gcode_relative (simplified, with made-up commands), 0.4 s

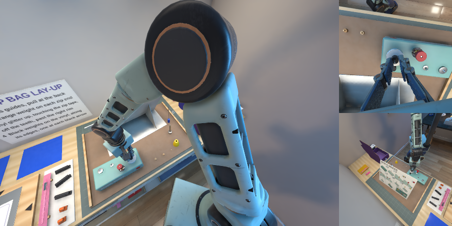R 141 423 936, 0 1 -100, -95 33 0, 20. Base. Camera -6 158 1525, 63 19 -75, 29 -96 0

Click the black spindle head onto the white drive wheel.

G91 G1 X-0.3 Y0.1 Z11.9 A0.0 B0.0 C0.0 S19.4
